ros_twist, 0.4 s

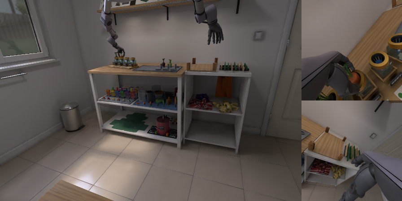R 354 -517 1131, 0 0 -100, 100 0 0, 96, tips 15 -12 123, 26 105 124, 5 106 125, -16 106 122, -40 102 103. L 377 640 989, 1 -4 -100, -100 9 -1, 40, tips 15 -18 124, 23 -74 126, 5 -74 125, -11 -40 61, -27 -38 56. Base. Camera -896 -1053 1206, 67 65 -37, 68 -73 -6

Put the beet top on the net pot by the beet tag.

right_twist: {linear: {x: 0.000, y: 0.000, z: 0.000}, angular: {x: 0.00, y: 0.00, z: 0.00}}
right_gripper: {position: 0.096}
right_thumb: {thumb_x: 0.000, thumb_y: 0.000, thumb_z: 0.000}
right_index: {index_x: 0.000, index_y: 0.000, index_z: 0.000}
right_middle: {middle_x: 0.000, middle_y: 0.000, middle_z: 0.000}
right_ring: {ring_x: 0.000, ring_y: 0.000, ring_z: 0.000}
right_little: {little_x: 0.000, little_y: 0.000, little_z: 0.000}
left_twist: {linear: {x: -0.001, y: 0.002, z: 0.020}, angular: {x: 0.00, y: 0.00, z: 0.00}}
left_gripper: {position: 0.046}
left_thumb: {thumb_x: 0.000, thumb_y: -0.004, thumb_z: 0.000}
left_index: {index_x: 0.000, index_y: 0.000, index_z: 0.000}
left_middle: {middle_x: 0.000, middle_y: 0.000, middle_z: 0.000}
left_ring: {ring_x: 0.000, ring_y: 0.001, ring_z: 0.007}
left_little: {little_x: 0.001, little_y: 0.002, little_z: 0.003}
cmd_vel: {linear: {x: 0.000, y: 0.000}, angular: {z: 0.000}}
